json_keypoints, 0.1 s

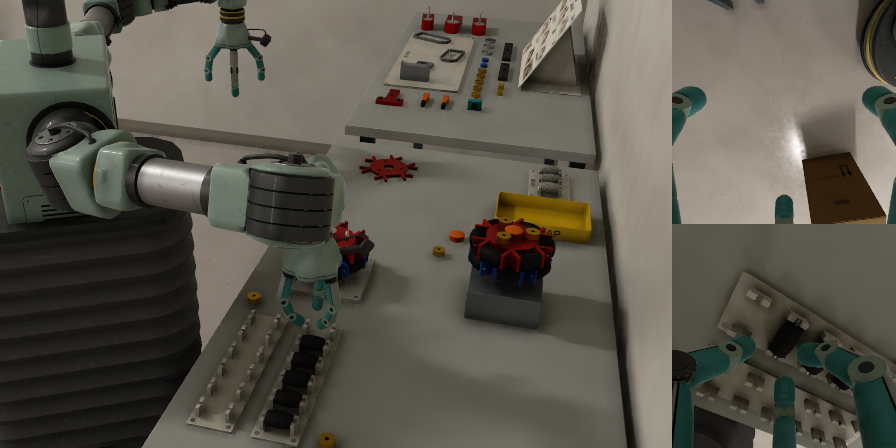R 376 -246 896, 0 -1 -100, -48 -88 1, 34, tips 0 -34 147, 18 10 147, -18 11 147. L 396 608 1000, 0 0 -100, -16 -99 0, 133, tips 0 75 147, 64 -37 147, -65 -37 146. Base. Camera 118 -1229 1651, 25 83 -50, 96 -27 2
{"right": {"points": [376.4, -244.4, 1016.3, 389.4, -221.9, 896.1, 363.5, -269.8, 896.6], "thumb": [0.0, -34.4, 146.5], "index": [17.8, 10.5, 146.9], "middle": [-17.6, 10.7, 146.8]}, "left": {"points": [396.6, 608.2, 1120.0, 384.1, 532.3, 1000.2, 408.9, 683.5, 999.8], "thumb": [0.0, 74.8, 146.7], "index": [64.3, -37.3, 146.6], "middle": [-64.9, -37.2, 146.3]}, "base": [0.0, 0.0, 0.000]}

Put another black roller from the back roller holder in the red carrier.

{"right": {"points": [371.7, -257.6, 985.4, 385.5, -234.1, 865.3, 358.3, -281.9, 865.4], "index": [17.7, 10.6, 147.3], "middle": [-17.6, 10.9, 147.2]}, "left": {"points": [397.1, 608.5, 1119.5, 384.5, 532.6, 999.7, 409.3, 684.0, 999.3], "thumb": [0.0, 74.7, 146.7], "index": [64.4, -37.5, 146.5], "middle": [-65.0, -37.7, 146.2]}, "base": [0.0, 0.1, 0.000]}
